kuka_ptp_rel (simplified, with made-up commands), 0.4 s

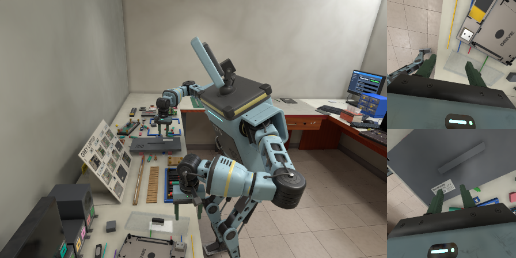R joints 98 92 -82 133 83 -82 -17, 329 -405 888, 1 1 -100, 86 -51 0, 40. L joints 91 70 -65 113 83 -95 -65, 443 379 906, -1 1 -100, 96 -28 -1, 70. Torso joints 410. Base. Camera 689 991 1530, -35 -85 -39, -93 37 4

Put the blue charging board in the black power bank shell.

R: PTP_REL {A1 1.09, A2 9.47, A3 -4.44, A4 -11.33, A5 2.88, A6 5.13, A7 -37.00}
L: PTP_REL {A1 -0.05, A2 -0.02, A3 -0.03, A4 -0.04, A5 -0.03, A6 0.04, A7 -0.03}
